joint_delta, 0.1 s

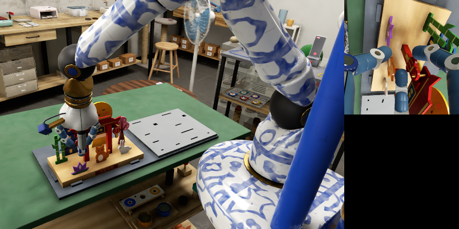R joints -65 36 -18 101 -4 39 68, 414 356 894, 23 -6 -97, 94 -25 24, 31, tips 0 -23 147, 21 12 147, -20 12 147. Torso joints 525. Base. Camera -202 575 1334, 67 -57 -47, -61 -79 9

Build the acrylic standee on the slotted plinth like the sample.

R434484456553436438535491t500506500i496498500m505497500 B500500500
